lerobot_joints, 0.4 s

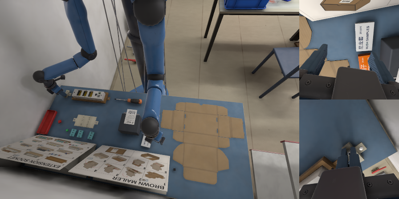R joints 27 4 93 0 -98 -18, 421 -393 33, 0 0 -100, -16 -99 0, 8. L joints 25 -1 113 0 -112 -25, 388 360 107, 0 0 -100, 0 -100 0, 94. Torso joints 744. Base. Camera 504 496 921, -34 -30 -89, -50 86 -10
{"right_j1.pos": 27.5, "right_j2.pos": 4.4, "right_j3.pos": 93.5, "right_j4.pos": 0.1, "right_j5.pos": -97.8, "right_j6.pos": -18.2, "right_grip.pos": 8, "left_j1.pos": 25.1, "left_j2.pos": -0.9, "left_j3.pos": 113.0, "left_j4.pos": 0.0, "left_j5.pos": -112.1, "left_j6.pos": -25.1, "left_grip.pos": 100, "t1.pos": 744.2, "forward.pos": 0.0, "left.pos": 0.0, "turn_left.pos": 0.0}

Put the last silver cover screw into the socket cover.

{"right_j1.pos": 27.6, "right_j2.pos": 4.2, "right_j3.pos": 95.0, "right_j4.pos": 0.1, "right_j5.pos": -99.2, "right_j6.pos": -18.2, "right_grip.pos": 6, "left_j1.pos": 25.1, "left_j2.pos": -0.9, "left_j3.pos": 113.0, "left_j4.pos": 0.0, "left_j5.pos": -112.1, "left_j6.pos": -25.1, "left_grip.pos": 100, "t1.pos": 744.1, "forward.pos": 0.0, "left.pos": 0.0, "turn_left.pos": 0.0}
